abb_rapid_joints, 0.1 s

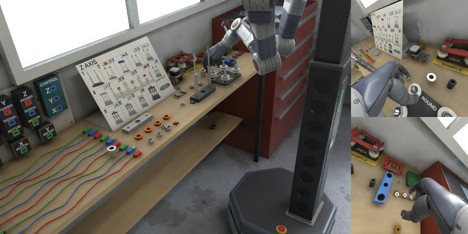R joints -29 15 67 107 1 -78 -26, 444 -365 132, 0 0 -100, 96 -27 0, 34, tips 15 13 124, 15 80 125, 6 44 74, -10 41 66, -21 39 59. L joints -78 28 36 74 -56 -87 106, 447 -63 92, 28 -17 -95, -54 -84 0, 37, tips 16 -10 125, 15 -79 126, 7 -44 68, -10 -42 59, -22 -41 53. Torso joints 669. Base. Camera -366 1196 698, 56 -65 -51, -79 -61 -8
T_ROB_R: MoveAbsJ [-29.0,15.4,67.0,106.7,1.1,-78.4,-25.6], vmax, fine, tool0;
T_ROB_R: g_MoveTo 33.6;
T_ROB_R: Set_thumb [14.6,13.3,124.1];
T_ROB_R: Set_index [14.8,80.2,125.4];
T_ROB_R: Set_middle [6.3,43.6,74.0];
T_ROB_R: Set_ring [-9.9,40.5,66.3];
T_ROB_R: Set_little [-21.2,39.5,59.1];
T_ROB_L: MoveAbsJ [-77.6,28.0,35.8,73.9,-56.1,-86.8,105.5], vmax, fine, tool0;
T_ROB_L: g_MoveTo 36.8;
T_ROB_L: Set_thumb [15.8,-9.6,124.6];
T_ROB_L: Set_index [14.8,-79.1,125.9];
T_ROB_L: Set_middle [6.7,-43.7,68.0];
T_ROB_L: Set_ring [-9.7,-42.4,58.6];
T_ROB_L: Set_little [-21.6,-40.9,53.2];
Set_torso [669.1];
Set_base [0.0,0.0,0.0];

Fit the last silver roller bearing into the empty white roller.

T_ROB_R: MoveAbsJ [-29.0,15.5,66.9,106.6,1.0,-78.4,-25.7], vmax, fine, tool0;
T_ROB_R: Set_thumb [14.7,13.6,124.0];
T_ROB_R: Set_index [14.8,80.3,125.4];
T_ROB_R: Set_middle [6.3,43.9,73.7];
T_ROB_R: Set_ring [-10.0,40.6,66.1];
T_ROB_R: Set_little [-21.0,39.5,59.2];
T_ROB_L: MoveAbsJ [-69.5,35.4,35.2,68.3,-57.3,-88.4,91.9], vmax, fine, tool0;
T_ROB_L: g_MoveTo 35.5;
T_ROB_L: Set_thumb [14.8,-12.6,124.6];
T_ROB_L: Set_index [14.8,-81.4,125.8];
T_ROB_L: Set_middle [6.6,-43.7,73.0];
T_ROB_L: Set_ring [-9.7,-40.4,63.6];
T_ROB_L: Set_little [-21.5,-39.1,57.6];
